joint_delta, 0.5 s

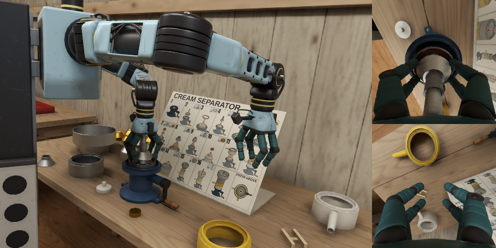R joints 97 77 -105 99 91 -81 -69, 451 -416 230, 0 1 -100, 0 100 1, 37, tips 19 -26 132, 19 27 131, -19 26 131, -19 -25 131. L joints 69 1 -99 105 -113 87 116, 264 -88 143, 0 0 -100, 99 15 0, 55, tips 19 35 131, 19 -36 131, -19 -37 131, -19 36 131. Torso joints 744. Base. Camera -76 -939 473, 49 84 -22, 87 -49 9

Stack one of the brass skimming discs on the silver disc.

Rt500500500i500500500m500500500r500500500 L544500567540562560516513t500507500i500495500m500495500r500506500 B500500500
